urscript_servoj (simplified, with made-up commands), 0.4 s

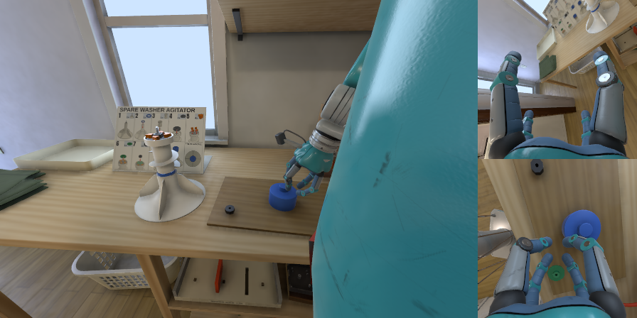R joints -12 116 -49 143 -164 30 32, 195 -450 123, 31 1 -95, -50 -85 -17, 26, tips 0 -20 123, 20 0 123, 0 19 123, -19 0 123. L joints 0 100 22 143 -94 37 -69, 382 254 458, 70 -53 -48, -66 -73 -15, 126, tips 0 73 123, 73 0 123, 0 -73 123, -73 0 123. Torso joints 543. Base. Head -57 26. Camera 126 -77 369, 50 -75 -43, -83 -55 0
right: servoj([-0.2098, 2.0239, -0.8522, 2.5032, -2.8706, 0.5152, 0.5667])
right: rq_move(202)
right: set_thumb([0.000, -0.020, 0.123])
right: set_index([0.020, 0.000, 0.123])
right: set_middle([0.000, 0.019, 0.123])
right: set_ring([-0.019, 0.000, 0.123])
left: servoj([-0.0082, 1.7528, 0.3848, 2.4894, -1.6363, 0.6533, -1.2025])
left: rq_move(0)
left: set_thumb([0.000, 0.073, 0.123])
left: set_index([0.073, 0.000, 0.123])
left: set_middle([0.000, -0.073, 0.123])
left: set_ring([-0.073, 0.000, 0.123])
set_torso([0.543])
set_base([0.000, 0.000, 0.0000])
set_head([-0.9871, 0.4491])

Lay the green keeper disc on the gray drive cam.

right: servoj([-0.0742, 1.9693, -1.1723, 2.4493, -2.8207, 0.5002, 0.5670])
right: rq_move(201)
right: set_middle([0.000, 0.020, 0.123])
right: set_ring([-0.020, 0.000, 0.123])
left: servoj([-0.0076, 1.7531, 0.3860, 2.4887, -1.6344, 0.6543, -1.2031])
set_base([0.000, 0.000, -0.0004])
